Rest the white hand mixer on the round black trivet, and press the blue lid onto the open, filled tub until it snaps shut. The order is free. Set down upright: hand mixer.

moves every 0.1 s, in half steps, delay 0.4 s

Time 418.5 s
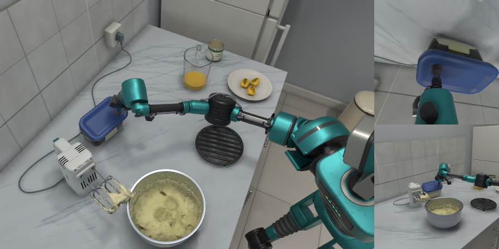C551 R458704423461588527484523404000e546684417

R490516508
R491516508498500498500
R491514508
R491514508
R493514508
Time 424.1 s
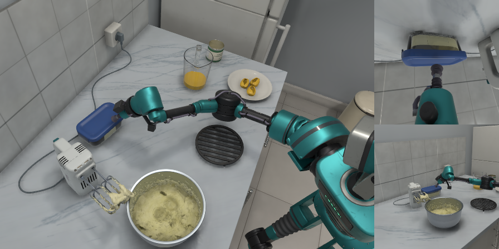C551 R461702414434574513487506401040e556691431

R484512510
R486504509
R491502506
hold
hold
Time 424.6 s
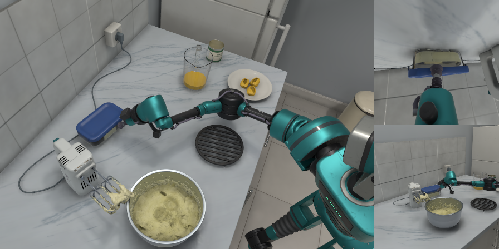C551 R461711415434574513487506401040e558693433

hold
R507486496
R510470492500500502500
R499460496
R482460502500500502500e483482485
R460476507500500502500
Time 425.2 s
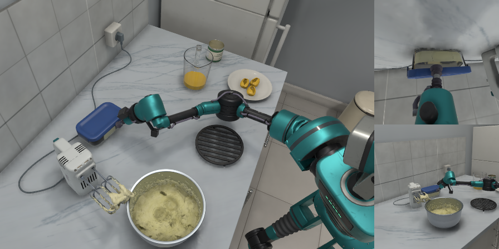C551 R460712416434574513487506401040e557694432

R445492512501500504500
R437502514
R440506515
R455518510
R471528506
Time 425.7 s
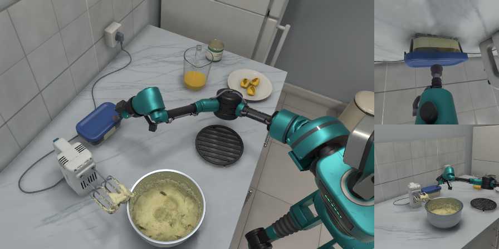C551 R457703416433573513487506401040e554690429

R484528503
R492522502
R496518501
R498520500
R496524501
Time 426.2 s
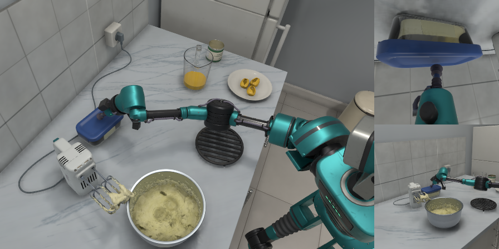C551 R443707419432573513487506401040e545688413

R496526501
R494532501
R492538502
hold
R493536506
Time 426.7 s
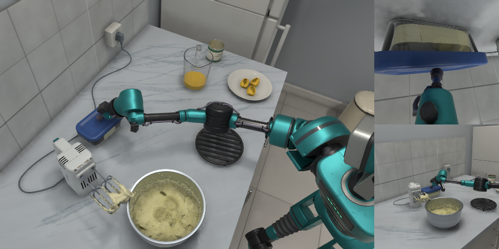C551 R442709419432572513487506401040e545689412

hold
hold
R497502507
R502468502
R509432494503496503500
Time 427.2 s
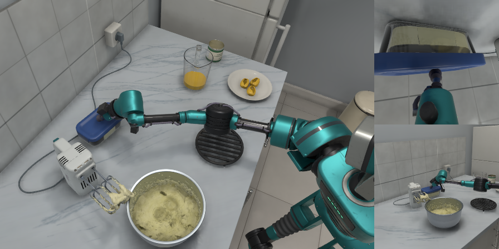C551 R442710418431572513487506401040e544689411

R519416486510492506500
R523432485515486505500e516484537
R521456485520482506500
R519472486522482506500
R514484489517486504500
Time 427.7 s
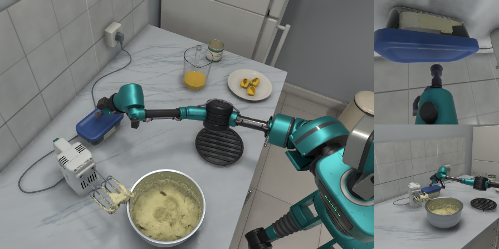C551 R444700417431571513489508401040e545687413

R507492494509492502500
hold
hold
hold
R498502498502498500500
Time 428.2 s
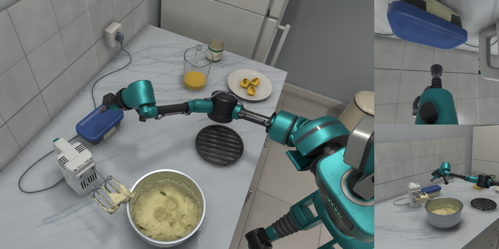C551 R449690414426566515502524403040e549685422

R494500499505494503500
R487498499512488510500
R479496498522480516500
R471492496531472520500
R467490491540464526500
R468490482550456530500
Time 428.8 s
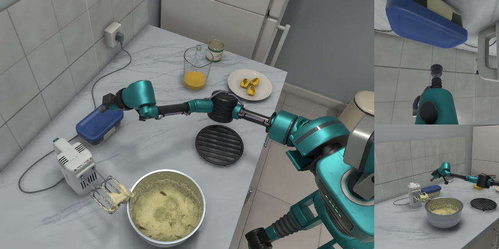C551 R448690414424564514505527404040e549685422

R470490476559450534500
R476492466567446537500
R486496456572444540500
R496504446574440541500
R508512441574440541500
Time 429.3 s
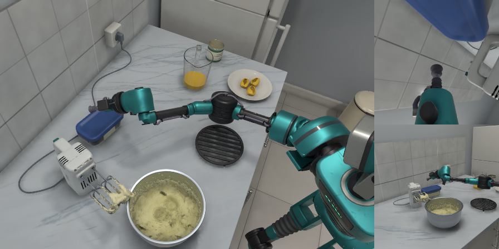C551 R439687410407536503525569432040e550688423

R521522436570440540500
R531532436565442537500
R539536442559446534500
R541538452550450530500
R541536462538458526500
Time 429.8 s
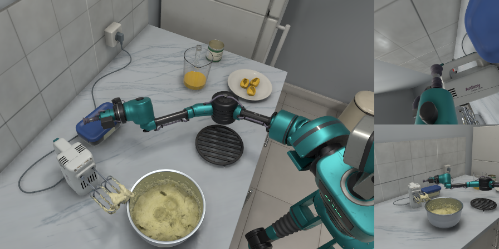C551 R439689395407510465509599505040e552691426

R534532470529466520500
R526524480519476514500
R516512488510486508500
hold
hold
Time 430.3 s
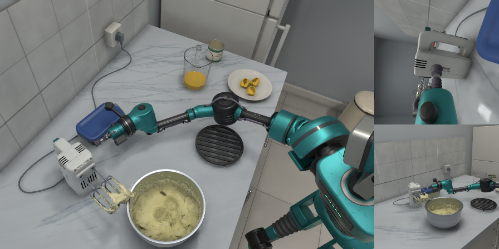C551 R449698384425509435475587542040e554693427

R495500497500500500460
R482506483e483496479
R471510469e473498459
R471508469
R476506476
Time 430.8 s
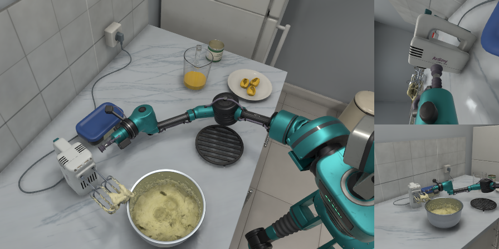C551 R451701381430510429466583545040e554694427

R484504483
R489502488
R492502493
hold
hold
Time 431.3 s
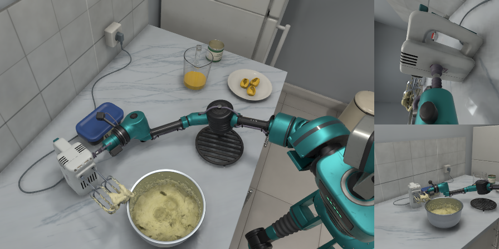C551 R445703375430510429466583545000e548694418

hold
R499494496502504498500
R500490490505510495500
R505488485505516493500
R509488484505520493500
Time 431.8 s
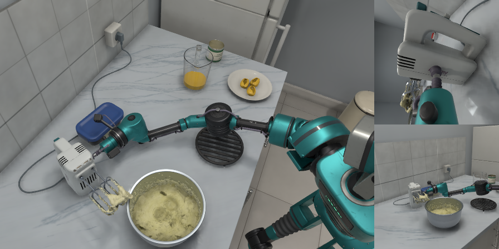C551 R444703374431510429466583545000e547694415

R516490488503522495500
R521492493502524498500
R527494500502526498500
R531494503502526498500
R532494507502520498500
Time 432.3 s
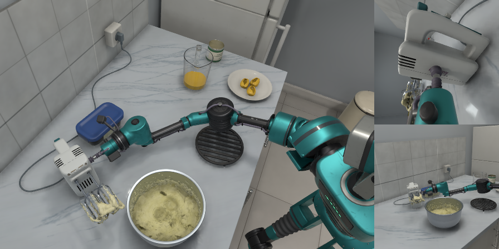C551 R445701370421517441479582553000e549692421

R528494508500516500500
R516494507
R506496501
hold
hold
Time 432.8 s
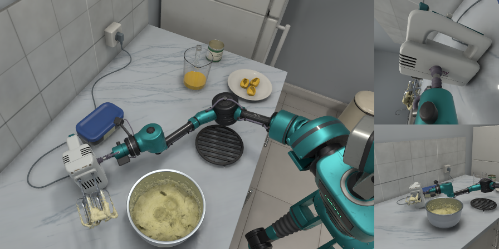C551 R453700371410519460492582557000e554694428

R511498506500508500500
R525500513500514500500
R537500521500520500500
R543500528500524500500
R547498537502528500500
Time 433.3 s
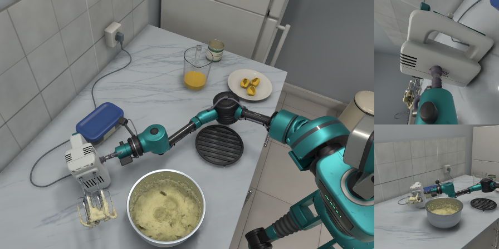C551 R454700372409519463494582557000e555694429

R551498546502530500500
R550498551500532500500
R546500553500532498500
R543500556502532498500
R539500559502532500500
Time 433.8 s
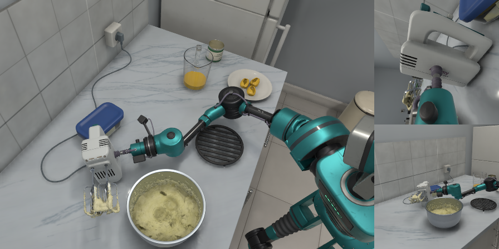C551 R465700379403519482505582557000e560693435

R541500559500528500500
R545502556500526500500
R549504549501526504500
R550506540502526510500
R540510526503522514500
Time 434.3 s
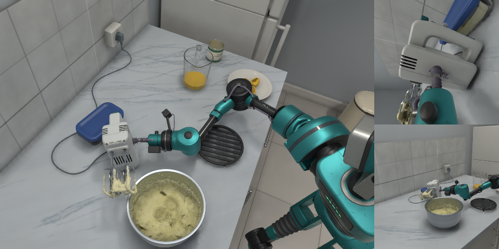C551 R477700394402518509520582554000e567690443

R527510513505514515500
R515508503505508513500
R509506502504506509500
hold
hold
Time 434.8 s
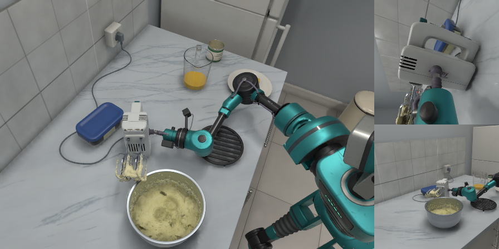C551 R489702404405510529524583550000e574687448

hold
hold
R500502500500502500530
hold
hold
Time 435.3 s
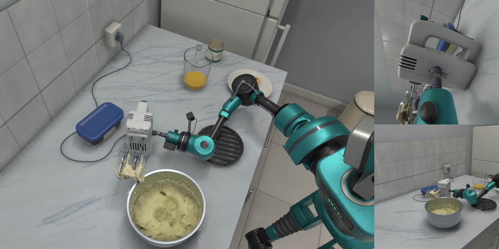C551 R491703404405503531520583552000e573688448

hold
R500500500
R514492497499500494500
R531480493496498489500
R532468495494498481500
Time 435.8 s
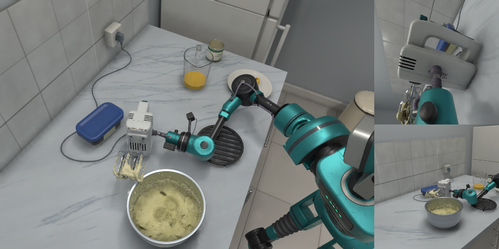C551 R491703404405503532520583551040e573689447

R520460498492496471500
R510460498488494466500
R507462496488494466500
R504464499490496465500
R502464500490496465500
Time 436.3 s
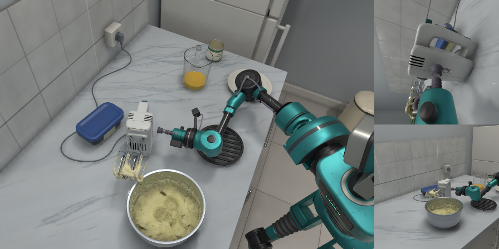C551 R496697403406518530531582548040e576683450

R498460500490496465500
R496458501490494463500
R492460502490494463500
R488462503492496465500e460498474
R486466503492496465500
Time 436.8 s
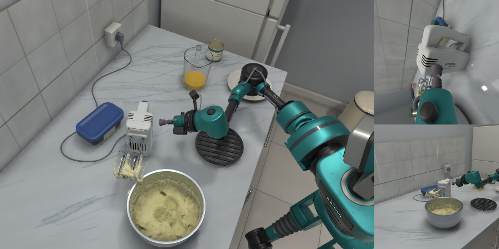C551 R497686403416550522554572543040e576678451

R486470503492494465500
R482478502492494465500
R476482501492496465500
R472486502494496464500
R469490500495494466500e454478451
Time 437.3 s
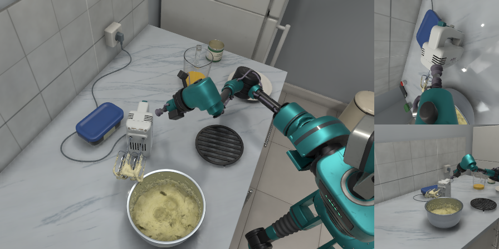C551 R494676404437577513574554541040e566678444

R471494500496496472500e466476458
R478496501497498478500e474478465
R486498501497498488500e486484481
R494500501499500496500
hold
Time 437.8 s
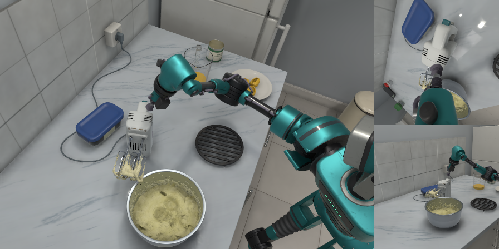C551 R487672404464593506585530543040e554673431

hold
R492514500498500490460
R484528499493500479500e488486480
R481534496492500473500e486478474
R484534499492500473500e483482469
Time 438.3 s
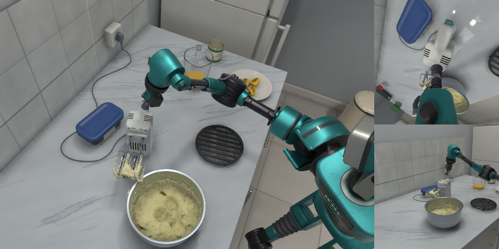C551 R485672404470595504587525543040e552671428

R487536499494500473500e485484467
R492536500495500477500e483486471
R496526501497500486500e495492487
R500518500e500496502
R500508500
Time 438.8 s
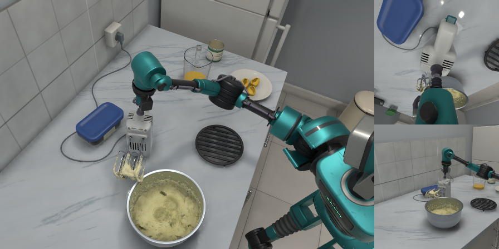C551 R481680404491600499590509542000e548668422

R500506500
hold
hold
R500498500500500500500
R502478500e497502488
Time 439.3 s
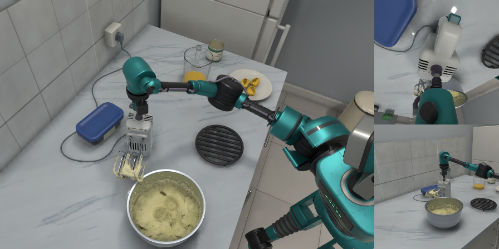C551 R480685404499600497591502542000e547666419

R502454502498500502500e499482484
R502440500e502454483
R504442499e501450477
R502462500e503456475
R498486498502500498500e504478481
R498504498e501496487
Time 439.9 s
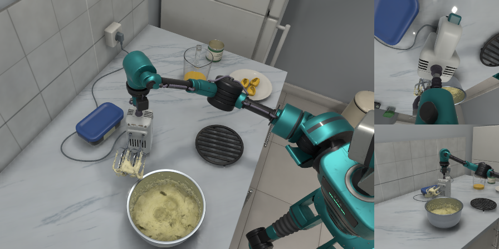C551 R480679404498600496591503542000e547665417

Re499504494
hold
R504494499
R502492500
hold
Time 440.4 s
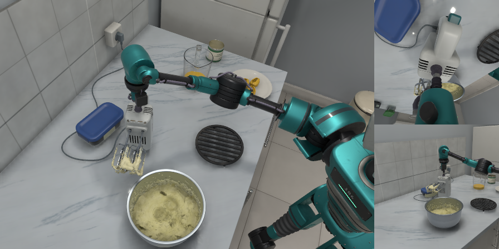C551 R480675404500600497591502542000e547657412

R510490500e509496514
R522486499e517496533
R541486501e528500555
R560490501e536502570
R578492501e548506580
